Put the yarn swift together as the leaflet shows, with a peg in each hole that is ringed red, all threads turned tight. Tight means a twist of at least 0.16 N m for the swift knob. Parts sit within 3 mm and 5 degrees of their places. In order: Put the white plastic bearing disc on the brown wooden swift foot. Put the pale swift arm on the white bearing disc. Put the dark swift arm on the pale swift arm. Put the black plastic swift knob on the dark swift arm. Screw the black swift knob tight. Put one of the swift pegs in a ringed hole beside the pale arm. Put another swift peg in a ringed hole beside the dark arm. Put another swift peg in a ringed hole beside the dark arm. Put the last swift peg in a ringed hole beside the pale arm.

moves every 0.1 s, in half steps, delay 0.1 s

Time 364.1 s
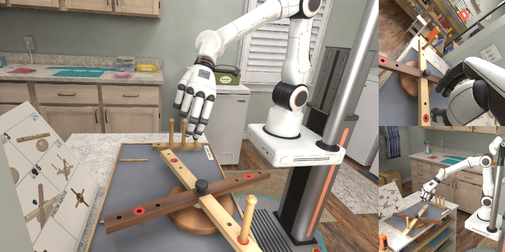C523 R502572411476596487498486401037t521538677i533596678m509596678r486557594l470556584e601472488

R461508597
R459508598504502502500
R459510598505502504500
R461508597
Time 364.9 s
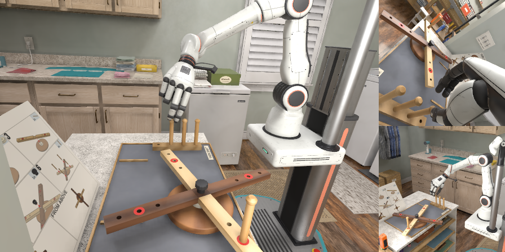C523 R486577450471595489499488401037t521537677i533596678m509596678r486557594l470555584e594473492

R497548509
R500534500
R503518501
hold
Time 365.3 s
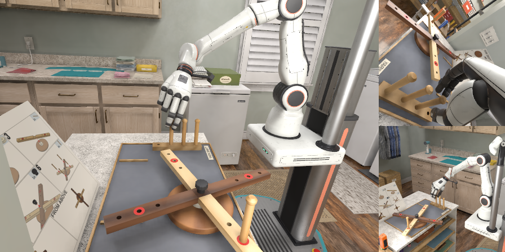C523 R486585451471595490498489401037t521537677i533596678m509596678r486557594l470555584e590474492

R501502502
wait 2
R503498501
hold
R502498499
R502498499
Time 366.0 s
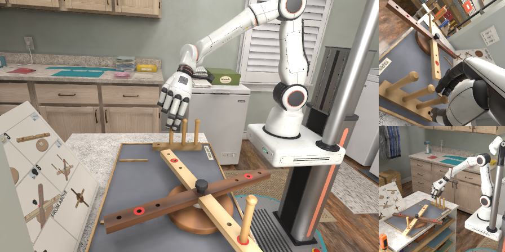C523 R486586451471595491498490401037t521537677i533596678m509596678r486557594l470555584e590474492

hold
hold
Rt500505500i500495500m500495500
hold
Rt500505500i500495500m500495500
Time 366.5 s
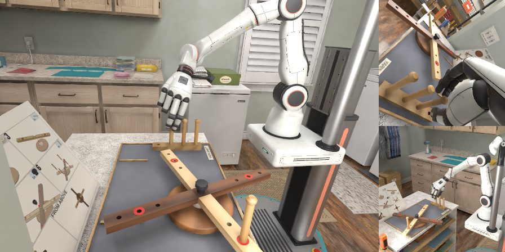C523 R486586451471595491498490401030t521541677i533592678m509592678r486557594l470555584e590474492

Rt500504500i500495500m500495500
Rt500504500i500495500m500495500
Rt500504500i500494500m500495500
Rt500504500i500494500m500495500
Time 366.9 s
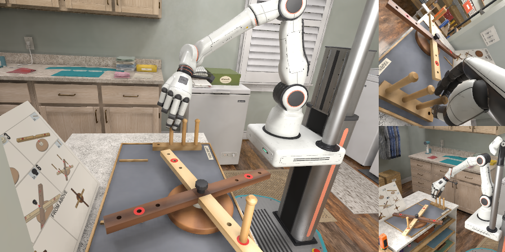C523 R486586451471595491498490401019t522546677i533586678m509586678r486557594l470555584e590474492

Rt500504500i500494500m500495500
Rt500505500i500494500m500495500
Rt500505500i500494500m500495500
Rt499500500i500494500m500495500
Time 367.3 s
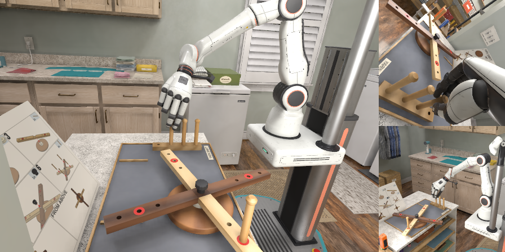C523 R486586451471595491498490401009t522550677i534579679m509580678r486557594l470555584e590474492

Rt501512496i499494497m500495497r500501498l500500499
Rt502525491i497490495m499491494r500500496l500500496
Rt504535485i497487493m499487492r500500496l501501496
Rt504532487i497485494r500500496l501501496
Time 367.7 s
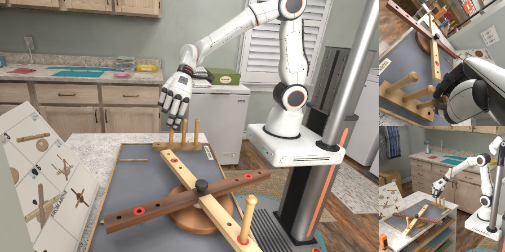C523 R486586451471595491498490401005t521553676i534578678m509579677r486557590l470556581e590474492

R500498500i496484494m499485493r500500496l501501496
R498498501r500500496
Ri496485494r500501496l500501497
R501498502r500501496l500501497
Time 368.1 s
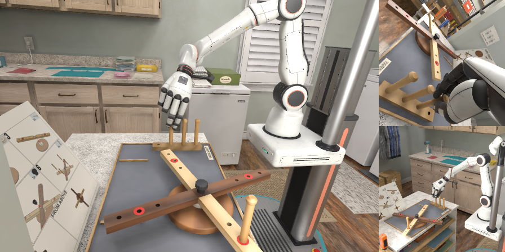C523 R486586451471595491498490401003t522554676i534577678m509579678r486557586l470557577e589474492

hold
Rr499501496l500501497
hold
hold
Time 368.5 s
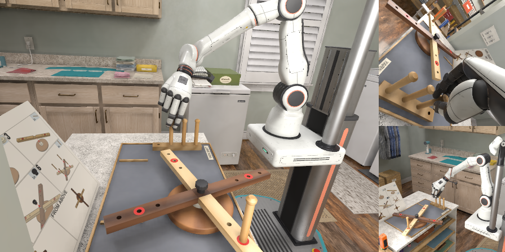C523 R486586451471595491498490401003t522554676i534577678m509579678r486558581l469559573e589474492

Rr500502499l500501499
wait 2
Rr499502499
hold
R501492502
R501482502
R501470502
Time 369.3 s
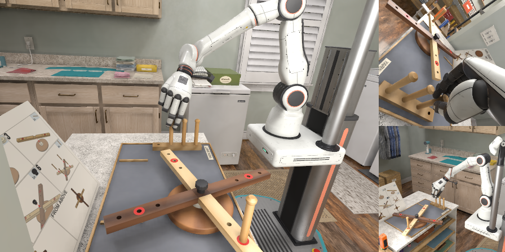C523 R486585451471595491498490401003t522554676i534577678m509579678r485561579l469560572e590474492

R503460501
R502452496
R501450490500498500500
R499450479
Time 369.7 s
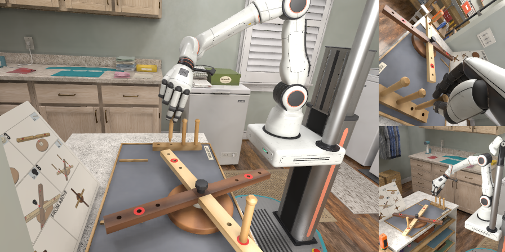C523 R486576450471595490499490401003t522554676i534577678m509579677r485561579l469560572e595473492

R500450464500496500500
R500460445499494503500
R500472426499492503500
R498486413498490501500
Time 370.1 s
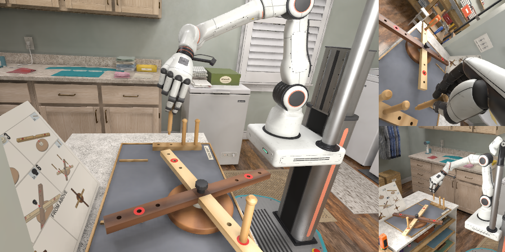C523 R485567443470595490501490401003t522554676i534577678m509579677r485561579l469560572e596473491

R495494405499490503500
R496496402498490504500i495484493m499484492
R500496405498490504500
R499496403497490502500
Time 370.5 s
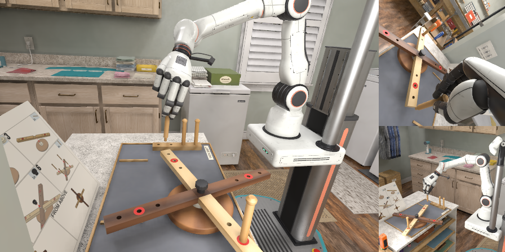C523 R484565422470595489509491401003t522554676i534577678m509579677r485561579l469560572e591474487

R497496404496490505500
R498496401496490505500
R499496403498490504500
R497496404497490502500
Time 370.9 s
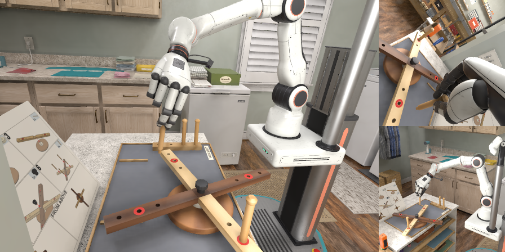C523 R483565397469594486517491402003t522553676i533577678m509579677r485561579l469560572e582478478

R497496404495490503500
R497498404496490505500
R497496404496490505500
R495496405496490505500
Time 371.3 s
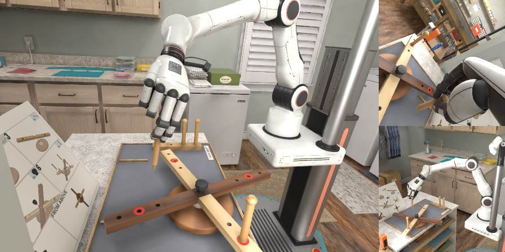C523 R482565375469594484525491404003t522553676i533577678m509579677r485561579l469560572e574483468

R497496416498490504500
R498500425497492502500
R499508443495494503500
R499516465
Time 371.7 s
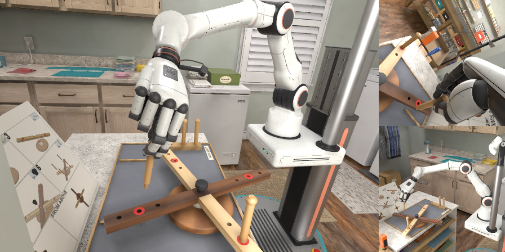C523 R481565357469593482531492405003t522553676i533577678m509579677r485561579l469560572e568490459

R500520486497498502500
R500514500
hold
hold
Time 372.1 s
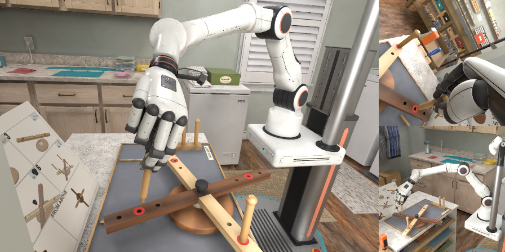C523 R480569353468593480532491406003t522553676i533577678m509579677r485561579l469560572e567491458

hold
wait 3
R501498504
hold
Rt503529488m499485492
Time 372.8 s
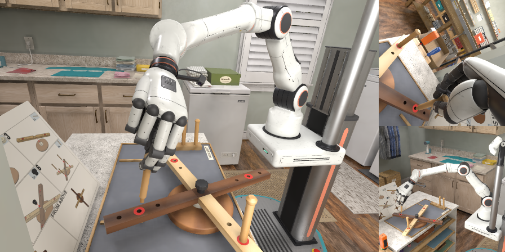C523 R480569354468593480532490406003t522553676i533577678m509579677r485561579l469560572e567491458

hold
hold
R502502503498500501500
R502506503495500503500
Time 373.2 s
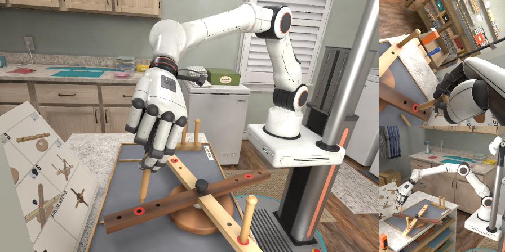C523 R480569354468593479532490406003t522553676i533577678m509578677r485561579l469560572e567491458

R502510503493500504500
R501510502492500505500
R501510502492498505500
R502508503493498504500
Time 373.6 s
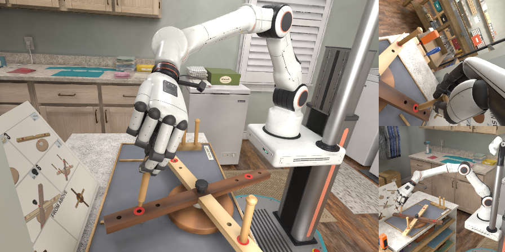C523 R480572353465590475533487407003t522553676i533577678m509578677r485561579l469560572e568490460

R502506503
R504506502
R505504504
R508502505
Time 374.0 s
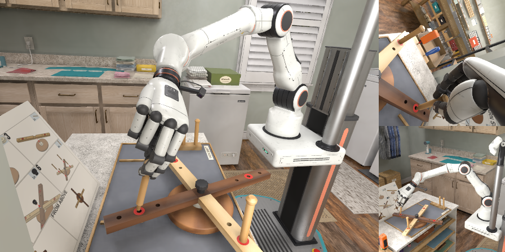C523 R480574353464589473534485407003t522553676i533577678m509578677r485561579l469560572e568490460

R508500505
R505498504501500497500
R492496495505500490500
R478494488511500481500
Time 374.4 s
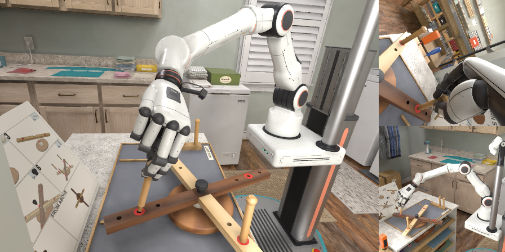C523 R481574354465590473534485407003t522553676i533577678m509578677r485561579l469560572e568490460

R470496486515500476500t502529489
R471496488514500474500
R481498493509502485500
R492500498502502496500
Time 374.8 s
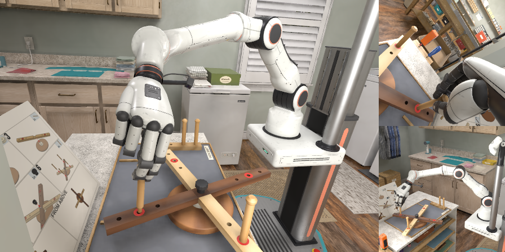C523 R476574351483597483531489406003t522553676i533577678m509578677r485561579l469560572e555504452

hold
hold
hold
R502502503
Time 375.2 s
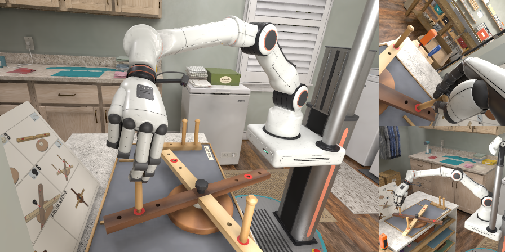C523 R475574351483597483531489405003t522553676i533577678m509578677r485561579l469560572e555505452

R502508503
R501510502
R501508502
hold
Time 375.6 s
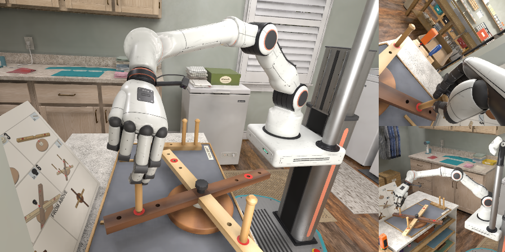C523 R475576351483597483531489405003t522553676i533577678m509578677r485561579l469560572e555505452

hold
hold
Rt500515495i498492497m500493497
Rt500501500i500499500m500499500
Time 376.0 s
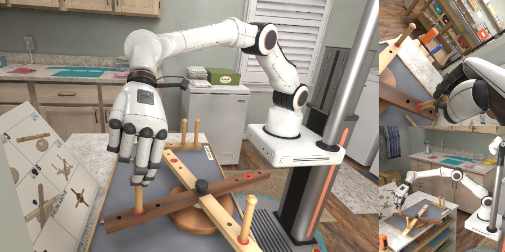C523 R475577351483597483531489405004t522553676i533577678m509578677r485561579l469560572e555505452

Rt500499500i500501500m500501500
Rt500499500i500502500m500501500
Rt500499499i499502499m500502499
Rt500498499i499502499m500503499
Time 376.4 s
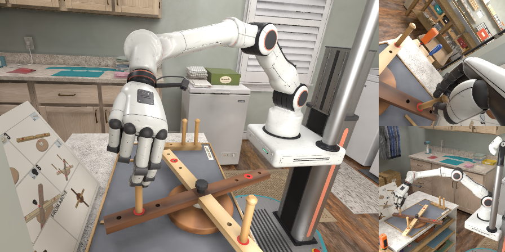C523 R475577351483597483531489405009t522550676i533580678m509581677r485561579l469560572e555505452

Rt500492500i500511500m500510500r500497504l501498504
Rt500485500i501519500m500516501r501496505l500498504
Rt500489500i501514500m500512501r500498509l501497508
Rt500495500i500506500r500499505l501499504
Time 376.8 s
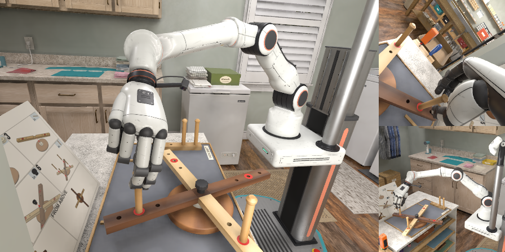C523 R475577351483597483531489405037t522537676i534596678m509595678r486557585l469557577e555505452

Ri500499500r500500504
Rr500500503l501500502
Rr500500503
Rr500500503l500500502
Rr500500503l500500502
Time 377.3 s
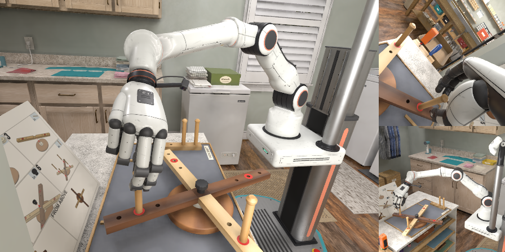C523 R475577351483597483531489405037t522537676i534595678m509596678r486557592l469556582e555505452

Rl500500502
hold
Rl501499501
R502492503l501499501
R502480503
R503464505
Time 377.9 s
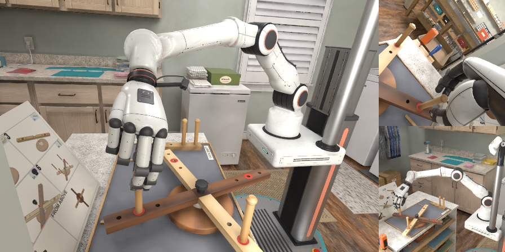C523 R475575351483597483531489405037t522537676i534595678m509596678r486557594l470555584e555504452

R504450509
R510454529
R522476562501502502500
R530498586501504502500
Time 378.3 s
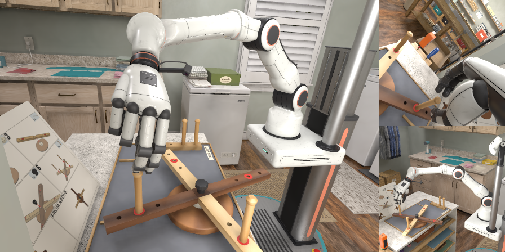C523 R477567358481597484530490405037t522537676i534595678m509596678r486557594l470555584e560497457

R535504594
R533506598503502501500
R535506597503504501500
R536508598503504501500
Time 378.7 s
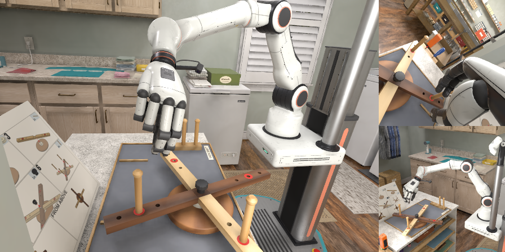C523 R485569378479596484527490404037t522537676i534595678m509596678r486557594l470555584e572484470

R533508598503502501500
R533508598504502499500
R535506597504502499500
R535506597504504499500
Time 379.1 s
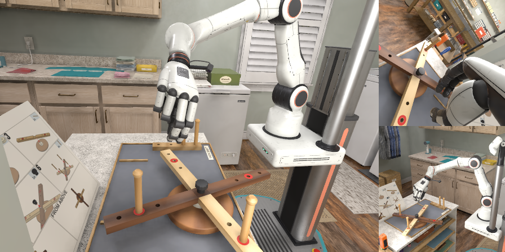C523 R492570399477596485526491404037t522537676i534595678m509596678r486557594l470555584e583477480

R535508601506504501500
R533508598
R534508600504502499500
R532508596504504499500
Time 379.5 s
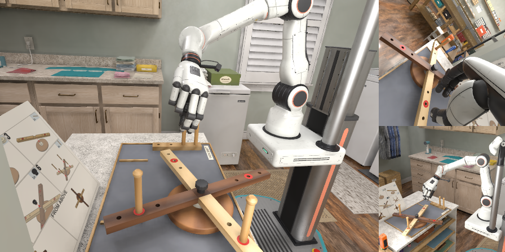C523 R499572421475596486523492403037t522537676i534595678m509596678r486557594l470555584e596473488

R533508598504504499500
R533508598504504499500
R533508598504502499500
R531512595506502501500
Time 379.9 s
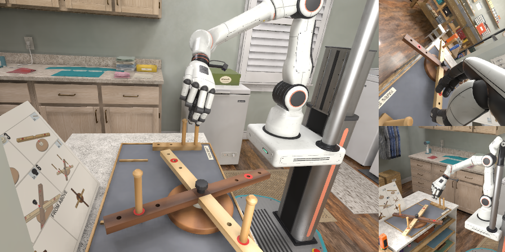C523 R507574442473596488521493402037t522537676i534595678m509596678r486557594l470555584e607471492

R526518583504504499500
R518528560
R507542529
R501546509
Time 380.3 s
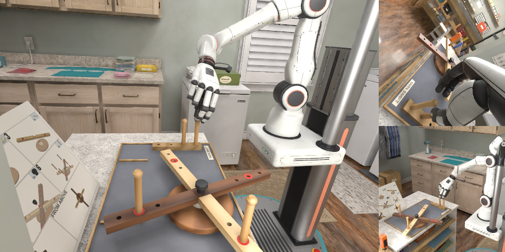C523 R511580455473595489519494402037t522537676i534595678m509596678r486557594l470555584e610471493

R499536503503500501500
R501518502
R501506502
hold
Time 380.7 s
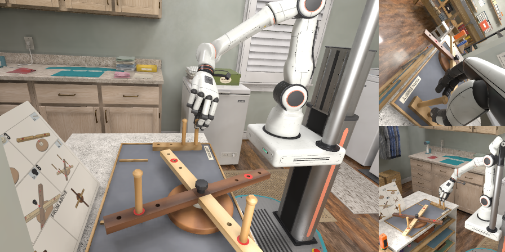C523 R511585455472596490519495402037t522537676i534595678m509596678r486557594l470555584e607471493

hold
hold
hold
R499500498
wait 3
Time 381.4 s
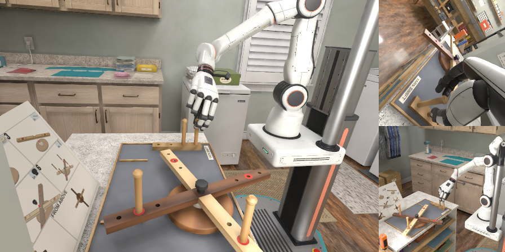C523 R511585455472596490519495402037t522537676i534595678m509596678r486557594l470555584e607471493

Rt500504500i500496500m500495500
hold
Ri500496500m500495500
Rt499503500i500496500m500495500
Rt499503500i500496500m500495500
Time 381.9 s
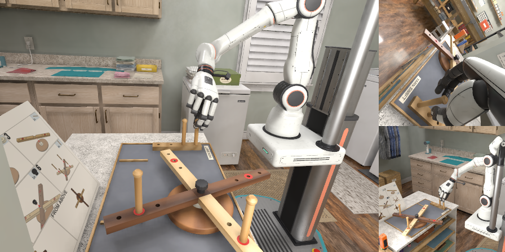C523 R511585455472596490519495402027t522541676i534590678m509590678r486557594l470555584e607471493

Rt500503500i500496500m500495500
Rt500503500i500496500m500495500
Rt500503500i500496500m500495500
Rt500503500i500496500m500495500
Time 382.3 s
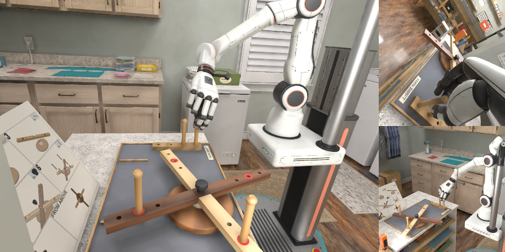C523 R511585455472596490519495402018t521545676i534585678m509583678r486557594l470555584e607471493

Rt500503500i500496500m500495500
Rt500503500i500496500m500495500
Rt500504500i500496500m500495500
Rt500499500i500496500m501500500
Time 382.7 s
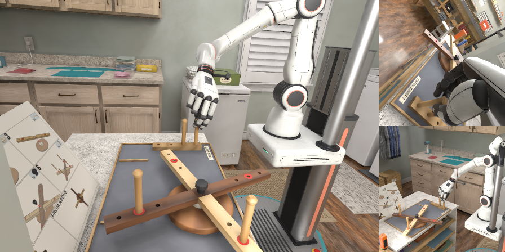C523 R511585455472596490519495402010t522548677i534580678m509578678r486557594l470555584e607471493

Ri500496500m500501499
Ri500495500
Rt500501500i500497500m500499500
Rt501512497i498496498m500494498r500500498l500500499
